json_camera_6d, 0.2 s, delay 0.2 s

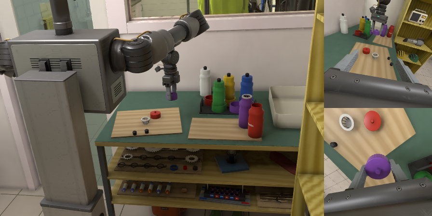R 52 -66 1771, 6 91 41, 43 -40 81, 57. L -338 -87 1767, 99 12 0, -6 42 -91, 96. Base. Camera 830, -7 -91 -41
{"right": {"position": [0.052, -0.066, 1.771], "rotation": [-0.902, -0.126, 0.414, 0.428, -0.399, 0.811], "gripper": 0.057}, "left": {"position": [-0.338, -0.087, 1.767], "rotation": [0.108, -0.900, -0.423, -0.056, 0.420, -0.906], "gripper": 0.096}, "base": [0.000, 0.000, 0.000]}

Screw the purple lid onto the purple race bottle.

{"right": {"position": [0.169, -0.088, 1.720], "rotation": [-0.890, -0.132, 0.436, 0.451, -0.390, 0.803], "gripper": 0.047}, "left": {"position": [-0.338, -0.087, 1.767], "rotation": [0.109, -0.899, -0.423, -0.056, 0.420, -0.906], "gripper": 0.096}, "base": [0.000, 0.000, 0.000]}
